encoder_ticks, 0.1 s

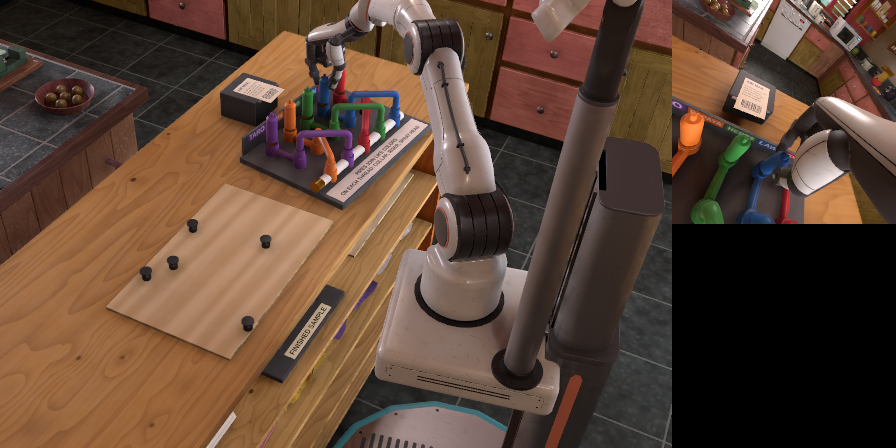R joints 64 53 58 19 48 -65, 498 -685 119, 1 -1 -100, 87 -50 1, 11, tips 16 43 176, 26 85 178, 10 64 99, -14 59 88, -31 58 79. Torso joints 575. Base. Camera 84 1125 1234, 15 -74 -65, -97 -23 5
2776,2651,2702,2262,2592,1303,11,16,43,176,26,85,178,10,64,99,-14,59,88,-31,58,79,575,0,0,2048

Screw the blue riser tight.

2776,2650,2703,2261,2592,1304,0,23,47,175,23,82,177,10,64,98,-14,59,88,-31,58,80,575,0,0,2048
